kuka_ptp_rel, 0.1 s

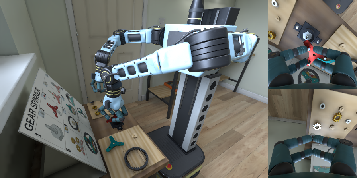R joints 85 53 -101 105 71 -65 -42, 512 -208 68, 26 5 -97, -16 99 0, 2, tips 19 -9 110, 19 10 110, -19 6 107, -19 -6 107. L joints 95 16 -116 81 100 -66 6, 503 47 59, 0 -3 -100, -57 82 -2, 11, tips 19 9 110, 19 -19 110, -19 -18 110, -19 10 110. Torso joints 603. Base. Camera 650 480 449, -44 -77 -46, -88 48 3

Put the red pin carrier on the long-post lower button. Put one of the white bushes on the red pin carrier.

R: GRIP(0.0)
L: PTP_REL {A1 -0.08, A2 -0.69, A3 0.06, A4 0.11, A5 -0.13, A6 0.06, A7 0.84}
L: GRIP(0.0)
